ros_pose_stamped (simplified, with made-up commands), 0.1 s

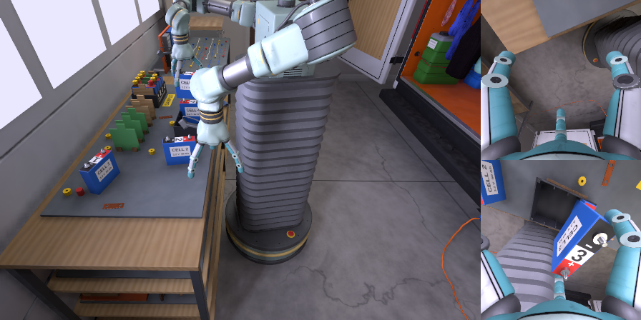R 411 -121 280, -1 0 -100, -32 -95 0, 142, tips 0 -112 126, 71 36 145, -70 35 145. L 334 419 234, 0 0 -100, 0 -100 0, 142, tips 0 82 147, 71 -41 147, -71 -41 147. Base. Camera 360 1009 729, -13 -76 -64, -99 16 1
right_pose: {position: {x: 0.4107, y: -0.1211, z: 0.2799}, orientation: {x: -0.987, y: 0.164, z: 0.004, w: 0.001}}
right_gripper: {position: 0.1421}
right_thumb: {thumb_x: 0.0000, thumb_y: -0.1117, thumb_z: 0.1260}
right_index: {index_x: 0.0708, index_y: 0.0359, index_z: 0.1446}
right_middle: {middle_x: -0.0702, middle_y: 0.0352, middle_z: 0.1450}
left_pose: {position: {x: 0.3338, y: 0.4188, z: 0.2344}, orientation: {x: 1.000, y: 0.001, z: -0.001, w: 0.001}}
left_gripper: {position: 0.1421}
left_thumb: {thumb_x: 0.0000, thumb_y: 0.0820, thumb_z: 0.1466}
left_index: {index_x: 0.0711, index_y: -0.0410, index_z: 0.1465}
left_middle: {middle_x: -0.0711, middle_y: -0.0410, middle_z: 0.1465}
base: {forward: 0.0000, left: 0.0000, turn_left: 0.000}

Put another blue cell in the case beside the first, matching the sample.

right_pose: {position: {x: 0.4107, y: -0.1117, z: 0.2598}, orientation: {x: -0.996, y: 0.094, z: 0.002, w: -0.003}}
right_index: {index_x: 0.0506, index_y: 0.0327, index_z: 0.1485}
right_middle: {middle_x: -0.0500, middle_y: 0.0322, middle_z: 0.1487}
left_pose: {position: {x: 0.3334, y: 0.4189, z: 0.2345}, orientation: {x: 1.000, y: 0.001, z: -0.001, w: 0.001}}
base: {forward: -0.0001, left: -0.0001, turn_left: 0.000}
